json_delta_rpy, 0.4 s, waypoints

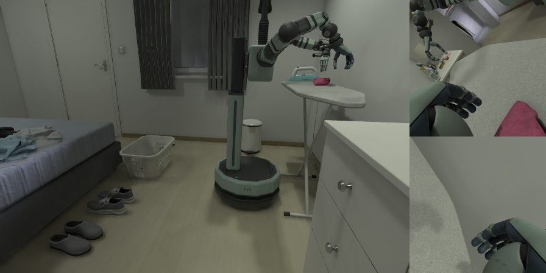R 446 -334 1029, 0 0 -100, 99 13 0, 44, tips 13 11 105, 18 68 105, 3 68 105, -11 68 102. L 522 207 992, -4 -14 -99, 27 95 -15, 62, tips 13 -2 105, 18 -77 105, 4 -77 106, -11 -77 102. Base. Camera -79 -1705 1066, -15 94 -32, 99 15 0

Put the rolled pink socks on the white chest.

{"right": {"position": {"x": -0.1, "y": 0.4, "z": 0.2}, "thumb": {"thumb_x": 0.0, "thumb_y": 0.1, "thumb_z": 0.0}, "index": {"index_x": -0.5, "index_y": 0.5, "index_z": -0.4}, "middle": {"middle_x": 0.0, "middle_y": 0.1, "middle_z": 0.0}, "ring": {"ring_x": 0.0, "ring_y": 0.1, "ring_z": 0.0}}, "left": {"position": {"x": 1.2, "y": -17.0, "z": -25.3}, "rotation": {"roll": 7.1, "pitch": -1.4, "yaw": 2.3}, "grip": 0.82, "thumb": {"thumb_x": 0.0, "thumb_y": 2.0, "thumb_z": 0.0}, "index": {"index_x": 0.0, "index_y": -2.0, "index_z": 0.0}, "middle": {"middle_x": 0.0, "middle_y": -2.0, "middle_z": 0.0}, "ring": {"ring_x": 0.0, "ring_y": -2.0, "ring_z": 0.0}}}
